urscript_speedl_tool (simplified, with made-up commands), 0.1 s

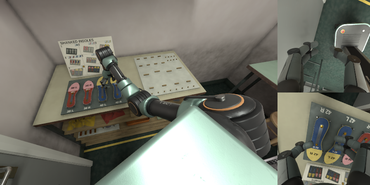R -179 545 493, 0 100 0, -84 0 -54, 50, tips 0 -34 131, 12 33 132, -12 33 132. L -325 739 -121, -8 99 -10, 86 12 49, 30, tips 0 24 145, 12 -23 147, -12 -23 147. Base. Head -36 52. Camera 1512, 0 79 61, 100 0 0

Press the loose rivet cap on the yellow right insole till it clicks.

halt
